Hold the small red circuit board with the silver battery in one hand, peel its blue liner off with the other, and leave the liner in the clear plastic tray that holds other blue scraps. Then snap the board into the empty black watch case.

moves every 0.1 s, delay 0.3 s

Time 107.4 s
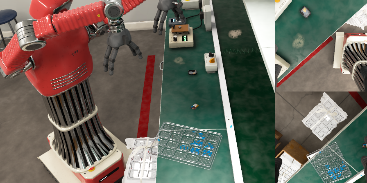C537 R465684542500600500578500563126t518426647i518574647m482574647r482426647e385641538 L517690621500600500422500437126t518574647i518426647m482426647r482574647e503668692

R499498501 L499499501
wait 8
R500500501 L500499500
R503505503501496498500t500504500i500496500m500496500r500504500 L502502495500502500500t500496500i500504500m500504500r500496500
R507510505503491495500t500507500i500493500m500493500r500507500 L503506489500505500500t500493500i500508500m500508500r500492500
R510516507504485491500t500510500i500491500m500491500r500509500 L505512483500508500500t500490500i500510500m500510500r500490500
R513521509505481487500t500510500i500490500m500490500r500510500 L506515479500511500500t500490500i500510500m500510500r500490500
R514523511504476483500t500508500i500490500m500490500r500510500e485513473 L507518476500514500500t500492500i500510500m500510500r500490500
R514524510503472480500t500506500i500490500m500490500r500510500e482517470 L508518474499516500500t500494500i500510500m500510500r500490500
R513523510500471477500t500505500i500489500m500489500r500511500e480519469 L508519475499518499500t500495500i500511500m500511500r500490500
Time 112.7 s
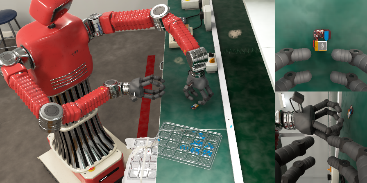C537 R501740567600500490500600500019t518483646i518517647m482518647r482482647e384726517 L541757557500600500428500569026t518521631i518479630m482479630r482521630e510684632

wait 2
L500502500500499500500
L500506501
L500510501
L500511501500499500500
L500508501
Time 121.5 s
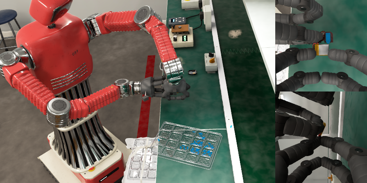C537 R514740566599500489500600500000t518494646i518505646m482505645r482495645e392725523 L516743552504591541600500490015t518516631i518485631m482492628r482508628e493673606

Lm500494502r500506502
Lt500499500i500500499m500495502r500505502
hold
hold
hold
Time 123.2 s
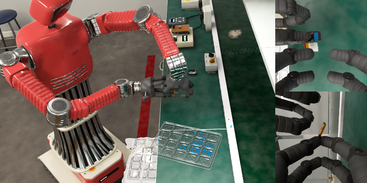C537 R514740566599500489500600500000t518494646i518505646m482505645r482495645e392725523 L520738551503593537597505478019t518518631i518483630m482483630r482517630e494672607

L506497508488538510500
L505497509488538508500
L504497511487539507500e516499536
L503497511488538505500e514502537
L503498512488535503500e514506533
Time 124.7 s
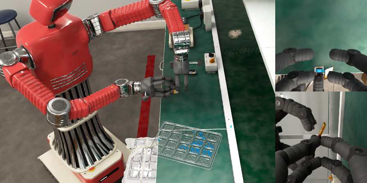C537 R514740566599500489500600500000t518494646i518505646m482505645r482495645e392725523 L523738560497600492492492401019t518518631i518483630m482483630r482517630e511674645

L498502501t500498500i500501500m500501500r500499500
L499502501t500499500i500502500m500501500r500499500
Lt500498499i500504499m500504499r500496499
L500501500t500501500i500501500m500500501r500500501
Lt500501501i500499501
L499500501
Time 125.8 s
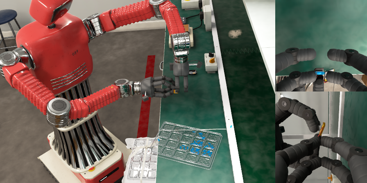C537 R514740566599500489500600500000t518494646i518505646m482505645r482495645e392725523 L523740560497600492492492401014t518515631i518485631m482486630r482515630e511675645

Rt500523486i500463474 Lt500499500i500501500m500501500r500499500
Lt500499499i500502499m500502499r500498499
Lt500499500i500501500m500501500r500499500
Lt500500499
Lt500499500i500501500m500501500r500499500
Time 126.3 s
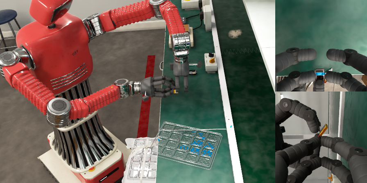C537 R514740566599500489500600500000t519494646i518505646m482505645r482495645e392725523 L523740560497600492492492401012t518514631i518486631m482485630r482514630e511675645

hold
Li500501499
Lm500502500r500499500
Li500501500
L499498501i500501500
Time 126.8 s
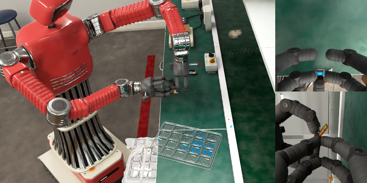C537 R514740566599500489500600500000t519494646i518505646m482505645r482495645e392725523 L523740560497600492492492401010t518513630i518488630m482486630r482513630e511675645

Lt500499500m500501499
hold
Lr500499499
hold
hold
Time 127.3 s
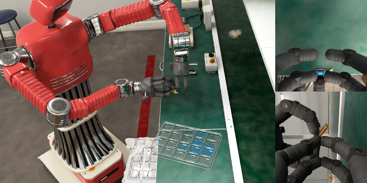C537 R514740566599500489500600500000t519494646i518505646m482505645r482495645e392725523 L523740560497600492492492401008t518512630i518489630m482487631r482512630e511675645

Li500501500m500501500r500499500
L500498501
L500497501i500499501m500499501r500501501
Lt500499500i500501500m500501500r500499500
L499497500
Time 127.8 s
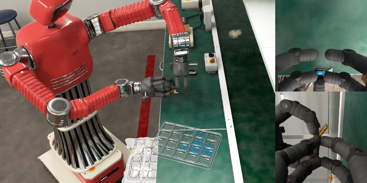C537 R514740566599500489500600500000t519494646i518505646m482505645r482495645e392725523 L523740560497600492492492401007t518512630i518489630m482488630r482512630e511675645

L499496500i500500501m500501500r500500501
L499495501
L500494501i500499500
L500494501m500501501
L499495500
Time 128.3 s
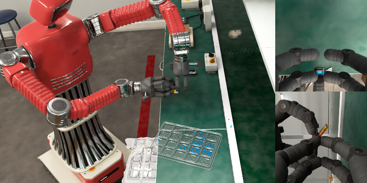C537 R514740566599500489500600500000t519494646i518505646m482505645r482495645e392725523 L523739560497600492492492401006t518511630i518489631m482488630r482512631e511675645

hold
hold
Lm500500499r500499499
hold
hold
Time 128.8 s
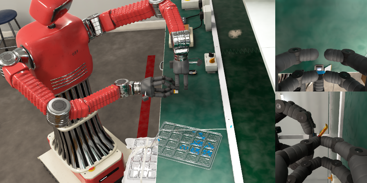C537 R514740566599500489500600500000t519494646i518505646m482505645r482495645e392725523 L523738560497600492492492401006t518511630i518489630m482489631r482512631e511674645

hold
hold
L503497498502500499500
L505495494503500499500
L507494487504500498500
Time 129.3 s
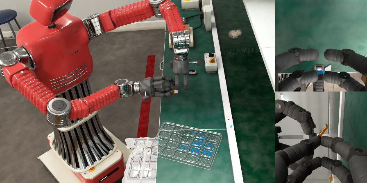C537 R514740566599500489500600500000t519494646i518505646m482505645r482495645e392725523 L523738560497600492492492401007t518511630i518489630m482488631r482511630e511674645

L507494482504499498500
L502495476503496498500
L496497471503492499500
L491499467502484499500
L488502466501475499500
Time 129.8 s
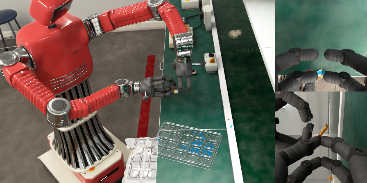C537 R514740566599500489500600500000t519494646i518505646m482505645r482495645e392725523 L527736554499600498493498400007t518511630i518489630m482488630r482511630e509673637

L484504467500468499500m500501500e482500467
L480507469499464499500e482500469
L476509471499462499500
L475511473500461500500
L474512475500463500500r500499500
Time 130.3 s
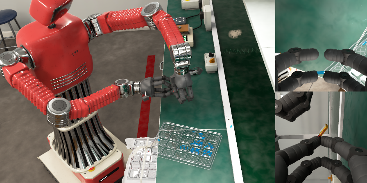C537 R514740566599500489500600500000t519494646i518505646m482505645r482495645e392725523 L521738537500600501533501406007t518511630i518489630m482489631r482511630e501674617

Ri501463473 L473513477499467500500
L475514481499473500500
L477515483500479500500
L481521485500489500500
L484526488
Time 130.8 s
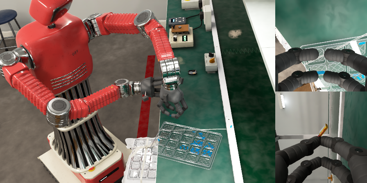C537 R514740566599500489500600500000t519494646i518505646m482505645r482495645e392725523 L509745522500600500583500445007t518511630i518489630m482489631r482511631e492677603

L491524493
L495520497
L499512500
L500506501
L500502501
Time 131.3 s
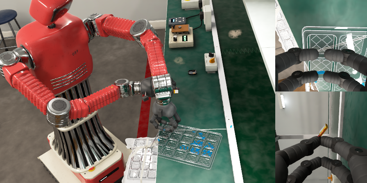C537 R514740566599500489500600500000t519494646i518505646m482505645r482495645e392725523 L501757516500600500590501457007t518511630i518489630m482489631r482511631e487683596

hold
Ri501463473
Ri501463473
Rt499523486i501463473
Ri501463473
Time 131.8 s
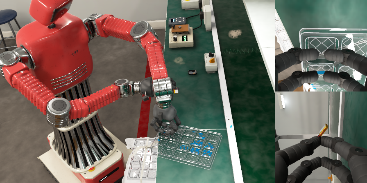C537 R514740566599500489500600500000t519494646i518505646m482505645r482495645e392725523 L501760516499600500590500457007t518511630i518489630m482489631r482511631e487685595

Ri501463473
Ri501463473
Ri501463473
Lm500500499r500500499
hold
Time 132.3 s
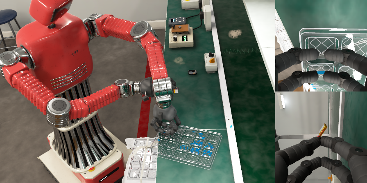C537 R514740566599500489500600500000t518494646i518505646m482505645r482495645e392725523 L501760516499600500590500457007t518511630i518489630m482489631r482511631e487685595

hold
Lt500502500i500498500m500498500r500502500
Lt500505500i500495500m500494500r500506500
Lt500508500i500492500m500491500r500511500
L499497500t500509501i500492500r500508500
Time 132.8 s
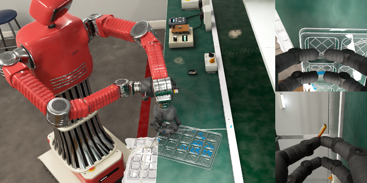C537 R514740566599500489500600500000t518494646i518505646m482505645r482495645e392725523 L501760516499600500590500457007t518511630i518489630m482489630r482511630e487685595

Lt500507502i500493501m500495501r500505501
Lt500505502
L500499501t500503500
Lt500503500
hold
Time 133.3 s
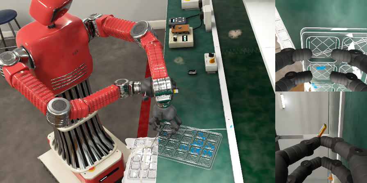C537 R514740566599500489500600500000t518494646i518505646m482505645r482495645e392725523 L501759516500600500590500457025t518521631i518480630m482480630r482521630e487685595

Lt500501500
hold
L500497501t500499500i500501500
L500493501
L500485501t500498500
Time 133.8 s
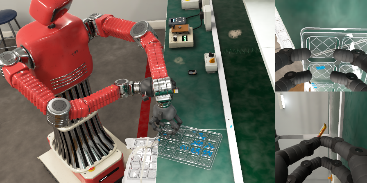C537 R514740566599500489500600500000t517494646i518505646m482505645r482495645e392725523 L501759516500600500590500457029t518523630i518478631m482479631r482521631e487685595

L500478502
L504471509
L508469519500499499500
R500499501 L512472526504497499500
L514480530510494498500
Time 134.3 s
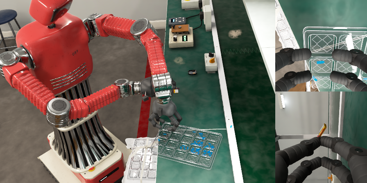C537 R514740566599500489500600500000t517494646i518505646m482505645r482495645e392725523 L501753516500600500590500457026t518521630i518479631m482479631r482521631e488683596

L516486532517489496500
L517487534523485494500
L515488534525484492500
L515490534525485491500
L514494533520488492500
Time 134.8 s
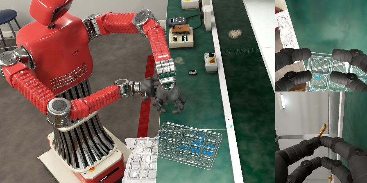C537 R514740566599500489500600500000t517494646i518505646m482505645r482495645e392725523 L508742531502599517595503468026t518521630i518479631m482479631r482521631e491675602

L512499531514492494500e501501502
L508505525e508495508
L504510518503499498500e510497511
L501509510e507500507
L500505505
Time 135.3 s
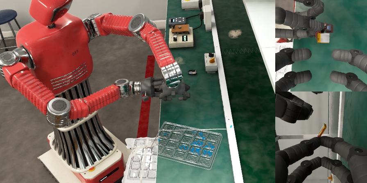C537 R514740566599500489500600500000t517494646i518505646m482505645r482495645e392725523 L515740549506586550599499490026t518521630i518479631m482479631r482521631e487677597

L500502503
Rt501523486i499463473
Ri499463473
Ri499463473
Ri499463473
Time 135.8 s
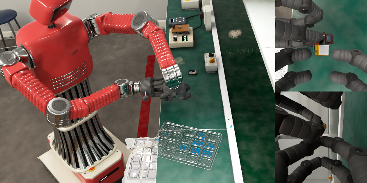C537 R514740566599500489500600500000t517494646i518505646m482505645r482495645e392725523 L516744553506586551599499490026t518521630i518479631m482479631r482521631e490676600

Ri498463473
Ri498463473 Lt500499500i500501500m500502500r500498500
Ri498463473 L500499501t500496500i500505500m500505500r500495500
Ri498463473 L501500501t500492500m500505500r500495500
Ri498463473 Lt500496500i500505500m500505500r500495500
Ri498463473 Lt500498500i500505500m500505500r500495500
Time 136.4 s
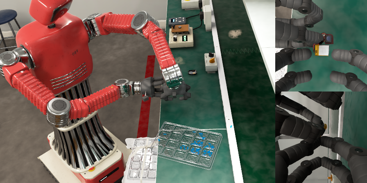C537 R514740566599500489500600500000t518494646i518505646m482505645r482495645e392725523 L516744553506586551599499490025t518521630i518480631m482480631r482520631e490676600

Ri498463473 Lt500498500i500502500m500504500r500495500
Ri498463473 Lt500501499i500501499m500501499r500499499
Ri498463473 Lt500499499i500504498m500503498r500497498
Ri498463473 Lt500499498i500505497m500503497r500497497
Ri498463473 Lt500497498i500507497m500505498r500496498
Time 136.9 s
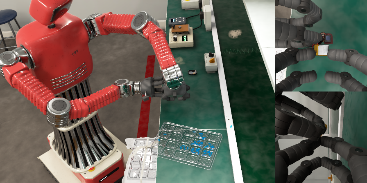C537 R514740566599500489500600500000t518494646i518505646m482505645r482495645e392725523 L516744553506586551599499490015t518515631i518485631m482487631r482513631e490676600

Ri498463472 Lr500497499
Ri498463472 L500497500495500501500t500496499
Ri498463473 L500496500489500502500
Ri498463473 L500494500486500502500
Ri498463472 L499494500486500502500
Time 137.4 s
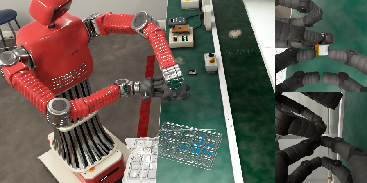C537 R514740566599500489500600500000t518494646i518505646m482505645r482495645e392725523 L516744553506586550599499490014t518516630i518485630m482492628r482509628e490676600

Ri498463472 L499496500491500501500
Ri498463472
Ri498463473
Ri498463473
Ri498463472
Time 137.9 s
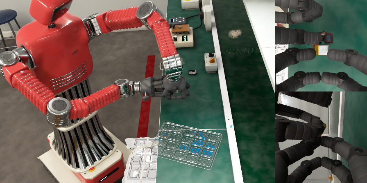C537 R514740566599500489500600500000t518494646i518505646m482505645r482495645e392725523 L516743552505594533599499490014t518515631i518485631m482492628r482508628e496670611

Ri498463472 Lt500497498i500505498
Ri498463472 Lt500499499i500502499
Ri498463472 Lt500501500i500499500
Ri498463472 Lm500499500r500501500
Ri498463473 Lt500502500i500499500m500498500r500502500
Ri498463473 Li500498500
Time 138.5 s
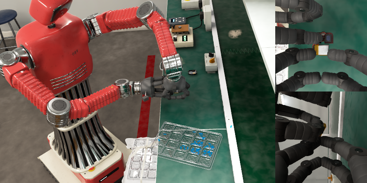C537 R514740566599500489500600500000t518494646i518505646m482505645r482495645e392725523 L516743552505594533599499490014t518515631i518485631m482492628r482508628e496670612

Ri498463472 Lt500503500i500497500m500496501r500504501
Ri498463472 Lt500503500i500496500m500492502r500508502
Ri498463472 Lt500502500i500498500m500492502
Ri498463472 Lm500494502r500506502
Ri498463472 Lt500499500m500496501r500503501
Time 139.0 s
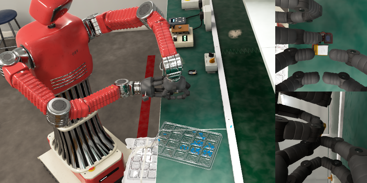C537 R514740566599500489500600500000t518494646i518505646m482505645r482495645e392725523 L516743552505594533599499490019t518518631i518483631m482490628r482511628e496670612

Ri498463472 Lt500499500
Ri498463472
Ri498463472
Ri498463472
Ri498463472
Ri498463472
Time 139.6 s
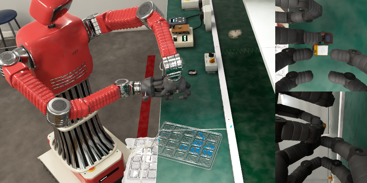C537 R514740566599500489500600500000t518494646i518505646m482505645r482495645e392725523 L516743552505594533599499490022t518519631i518481631m482481630r482519630e496670612

Rt500523487i498463472 L500499501
Ri498463472 L500500501
Ri498463472
Ri498463472
Ri498463473
Rt500523486i498463473
Ri498463473 Lt500498500i500502500m500501500r500499500
Ri498463473 L499498501t500495500i500505500m500505500r500495500
Ri498463473 L499498502t500495500i500505500
Ri498463473 Lt500496500i500505500m500505500r500495500
Ri498463473 Lt500501500i500501499m500501500r500499500
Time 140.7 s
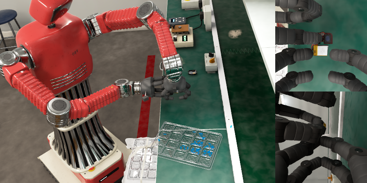C537 R514740566599500489500600500000t518494646i518505646m482505645r482495645e392725523 L516743552505594533599499490020t518518631i518482631m482481630r482518630e496670612

Ri498463473 Lt500499498i500504497m500502498r500498498
Ri498463473 Lt500498498i500506497m500503498r500497498
Ri498463473 Lt500496498m500504498r500496498
Ri498463473 Li500506498
Ri498463473
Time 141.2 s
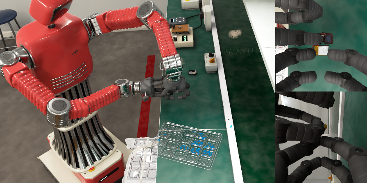C537 R514740566599500489500600500000t518494646i518505646m482505645r482495645e392725523 L516743553505594533599499490015t518516631i518485630m482487629r482513629e497670612

Ri498463473
Ri498463473
Ri498463473
Ri498463473
Ri498463473
Ri498463473
Ri498463473
Ri498463473 L499498501499500500500
Ri498463473 L500497501494500501500
Ri498463473 L500496501488500502500
Ri498463473 L500494501485500502500
Ri498463473 L499494501485500501500
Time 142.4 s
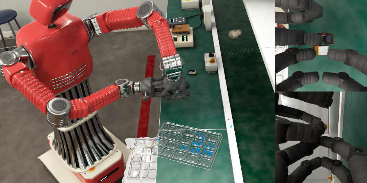C537 R514740566599500489500600500000t518494646i518505646m482505645r482495645e392725523 L516743553505594533599499490014t518515631i518485631m482490628r482509628e497670612

Ri498463473 L499496500490500501500
Ri498464473 L500497500495500501500
Ri498464473 L500498500
Ri498464473
Rt500519489i499469480m500472483r500528483
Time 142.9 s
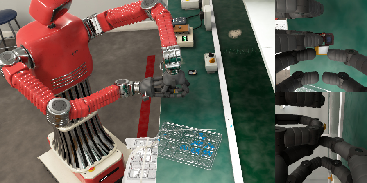C537 R514740566599500489500600500000t518494646i518505646m482505645r482495645e392725523 L516742552503599512600498490014t518515631i518485631m482490628r482509628e502667625

Rt500508497i499487494m500489495r500511495
Rt500499500i500500501m500499500r500501500
Ri500501500m500501500r500499500
Rt500500499
Rt500500499i500500499m500500499r500500499
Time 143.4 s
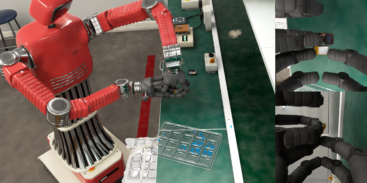C537 R514740566599500489500600500000t518493647i518505647m482505646r482495646e392725523 L516742552503599510600498490014t518515631i518485631m482490628r482509628e503667626

Rt500498499i500502499m500502499r500498499
Rt500494500i500508499m500506500r500494500
Rt500490501i500512500m500510501r500490501
Rt500489501i500513501m500512501r500488501
hold
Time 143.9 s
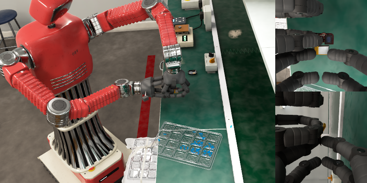C537 R514740566599500489500600500002t518490646i518508646m482508645r482492645e392725523 L516742552503599510600498490014t518515631i518485631m482490628r482509628e503667626

Ri500504500m500506500r500494500
hold
hold
hold
hold
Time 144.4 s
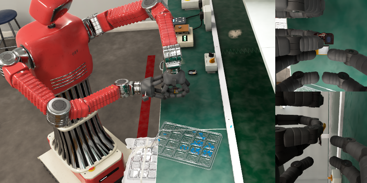C537 R514740566599500489500600500028t518478647i518522647m482521646r482479646e392725523 L516742552503599510600498490014t518515631i518485631m482490628r482509628e503667626

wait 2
R499498501
R496498503
R492499506
R487499507
R482498507
R473496506
R467495506
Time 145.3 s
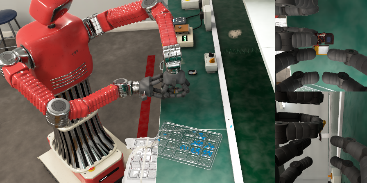C537 R512740567599500489500600500028t518478647i518522647m482522646r482478646e391725522 L516742552503599510600498490014t518515631i518485631m482490628r482509628e503667626

R463491504 L500498503500499499500
R462488503e480496483 L502499506500498499500
R467488502e483495485 L505499511499496499500
R473489501e486496489 L508500516499493498500
R480491501e489497492 L512499523498487497500e510501525
